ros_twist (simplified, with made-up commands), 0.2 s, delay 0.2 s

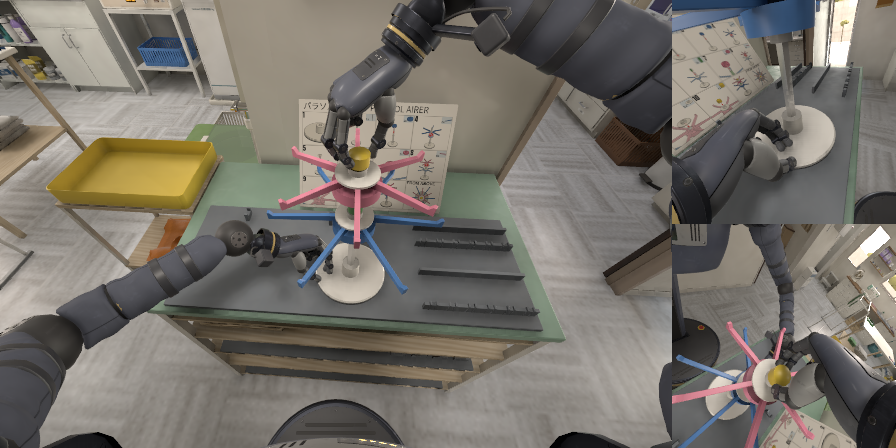R 470 -34 371, 0 -1 -100, -34 94 -1, 25, tips 14 25 124, 25 64 125, 6 65 125, -10 40 60, -21 40 54. L 456 32 40, -28 -44 -85, -65 74 -17, 15, tips 15 -29 125, 23 -59 125, 6 -59 124, -10 -41 61, -22 -40 55. Base. Head 0 51. Camera 125 1 628, 63 0 -78, 0 -100 0

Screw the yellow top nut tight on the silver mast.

right_twist: {linear: {x: 0.001, y: 0.001, z: 0.002}, angular: {x: 0.02, y: 0.01, z: -1.77}}
right_gripper: {position: 0.010}
right_thumb: {thumb_x: 0.000, thumb_y: 0.000, thumb_z: 0.000}
right_index: {index_x: 0.000, index_y: 0.000, index_z: 0.000}
right_middle: {middle_x: 0.000, middle_y: 0.000, middle_z: 0.000}
right_ring: {ring_x: 0.000, ring_y: 0.003, ring_z: -0.005}
right_little: {little_x: -0.002, little_y: 0.005, little_z: -0.004}
left_twist: {linear: {x: 0.000, y: 0.000, z: 0.000}, angular: {x: 0.00, y: 0.00, z: 0.00}}
left_gripper: {position: 0.000}
left_thumb: {thumb_x: 0.000, thumb_y: 0.000, thumb_z: 0.000}
left_index: {index_x: 0.000, index_y: 0.000, index_z: 0.000}
left_middle: {middle_x: 0.000, middle_y: 0.000, middle_z: 0.000}
left_ring: {ring_x: 0.000, ring_y: 0.000, ring_z: 0.000}
left_little: {little_x: 0.000, little_y: 0.000, little_z: 0.000}
cmd_vel: {linear: {x: 0.000, y: 0.000}, angular: {z: 0.00}}
head: {pan: 0.00, tilt: 0.00}
